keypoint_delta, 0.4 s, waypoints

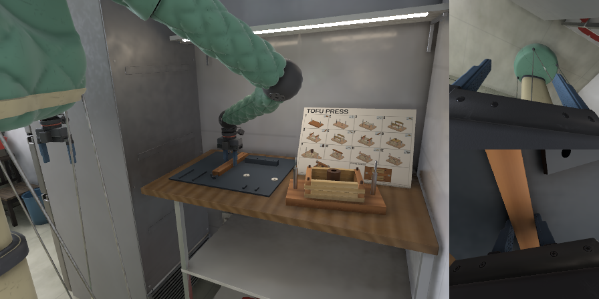R 6 442 1267, 0 100 0, 87 0 -50, 35. L -622 301 989, 0 100 0, 96 0 -26, 110. Base. Camera 1265, -2 28 96, 100 5 0

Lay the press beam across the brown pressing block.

R507467490509500497490500504 L500500500 B500500500
